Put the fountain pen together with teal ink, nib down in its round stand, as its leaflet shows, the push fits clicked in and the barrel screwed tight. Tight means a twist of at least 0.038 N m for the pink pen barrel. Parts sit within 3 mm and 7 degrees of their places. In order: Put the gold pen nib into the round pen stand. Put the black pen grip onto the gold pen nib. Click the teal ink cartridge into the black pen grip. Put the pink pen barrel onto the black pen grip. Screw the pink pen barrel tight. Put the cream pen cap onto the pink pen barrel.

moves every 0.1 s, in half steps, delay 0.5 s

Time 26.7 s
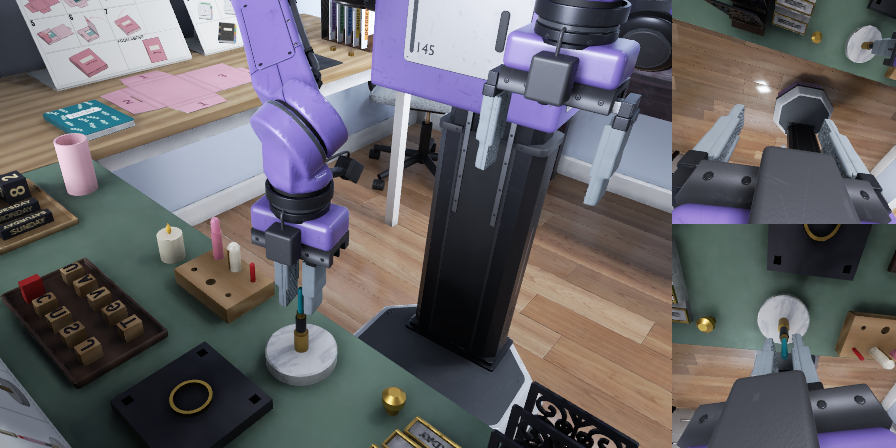C533 R494607375500600500410500543022e477525452 L550560368500600500420500560094e632499386

hold
hold
R499484503500494500500
R499470503500486500500
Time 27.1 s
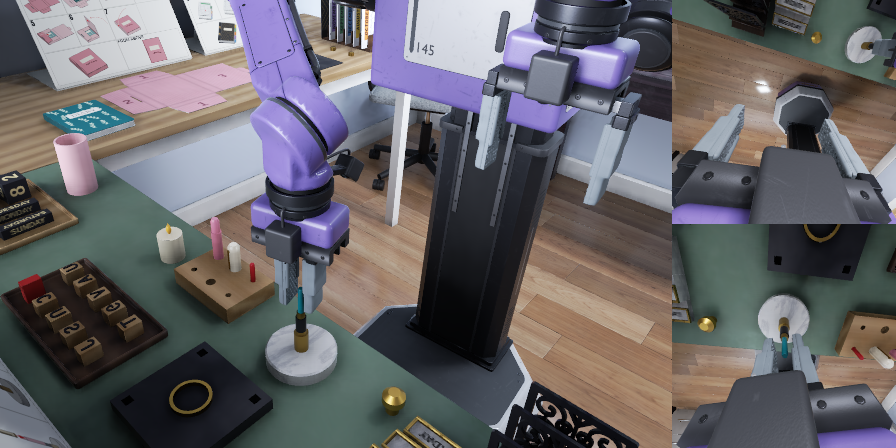C533 R494606375500600500410500543022e476525452 L550560368500600500420500561094e632499386

R496450505500474500500
R490442515500466500500
R475452533500460500500
R461472552500456500503
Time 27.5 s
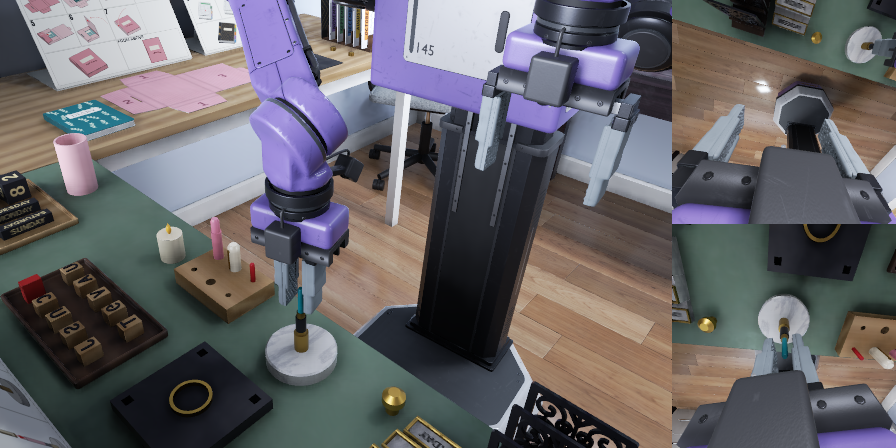C533 R494606375500600500410500543022e476525452 L550560368500600500420500560094e632499386

R448494569502454499500e430484559
R439508579502454499500e422494568
R435514584502454499500e422500573
R434516586500452500500e427500577
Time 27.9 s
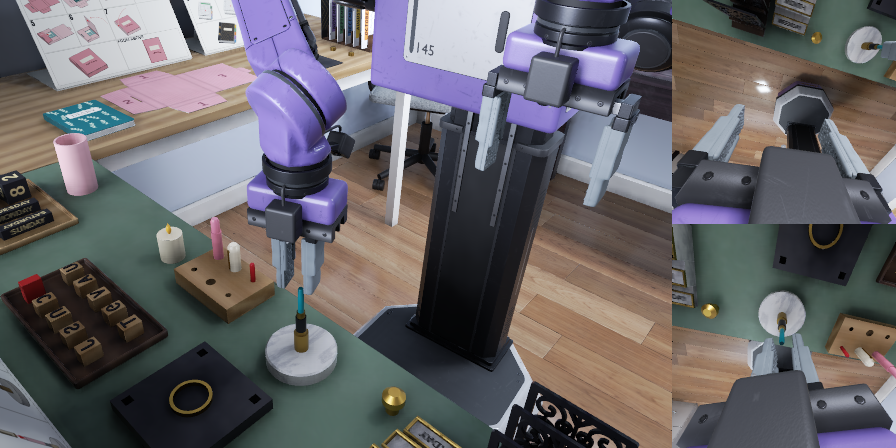C533 R492598377500600499404500527022e473520455 L550560367500600500420500560094e632499386

R435516588501452502500e432504578
R435516588501452502504e436508581
R435516588503454501500e441512582
R436518585502454499505
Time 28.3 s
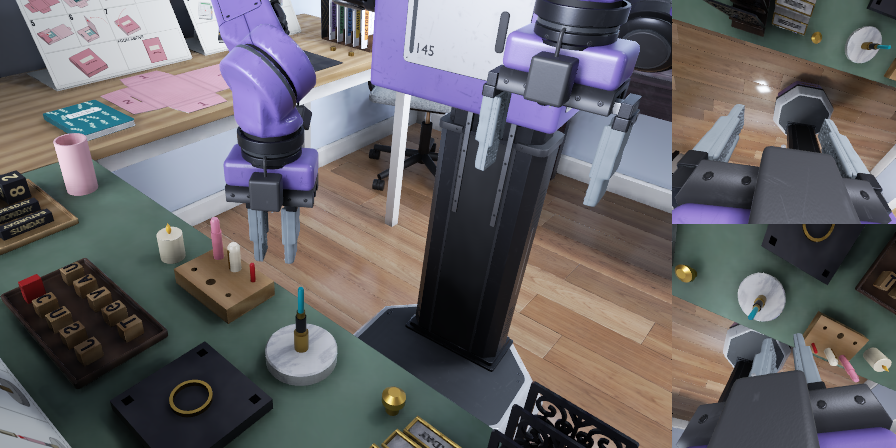C533 R483598388500600499400500502025e461517465 L550560367500600500420500560094e632499386

R437518583502456499500
R441516578500458500500
R452512565501464502500
R464510550501474502500
